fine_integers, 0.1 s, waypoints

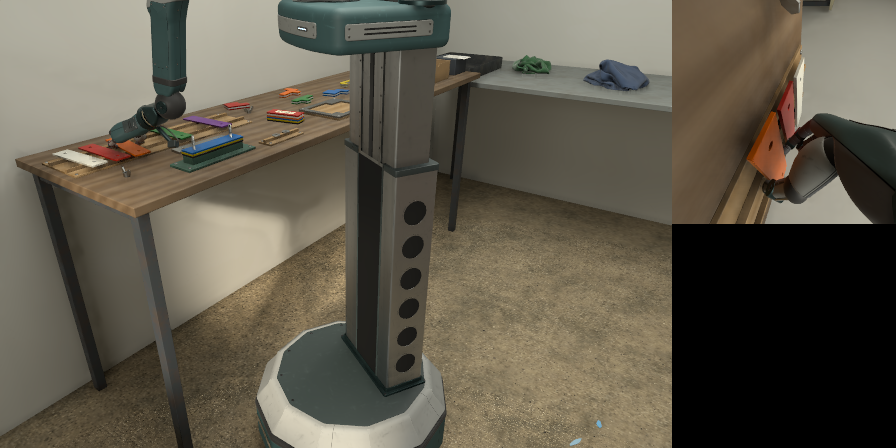R 478 -466 876, 2 -81 -59, 100 2 0, 28, tips 15 17 124, 15 77 125, 6 43 67. Base. Camera 521 1060 1325, -37 -81 -45, -91 41 -1
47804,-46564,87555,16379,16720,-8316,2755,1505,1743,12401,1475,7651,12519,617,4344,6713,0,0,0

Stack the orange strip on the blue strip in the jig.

47823,-46592,89317,16495,16733,-8151,1355,1515,3000,12217,1614,6323,12323,616,4343,6509,47,0,-6
